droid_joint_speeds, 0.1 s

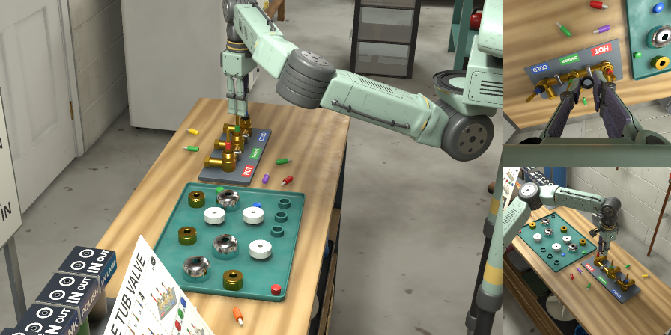R joints -36 111 85 89 -111 -95 -46, 750 -107 167, -1 0 -100, 16 99 0, 21. Torso joints 559. Camera 205 1430 869, 28 -84 -47, -95 -32 1

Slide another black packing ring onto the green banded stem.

[0.39, -0.05, 0.13, -0.37, 0.07, 0.00, 0.01, 0.86, 0.005]
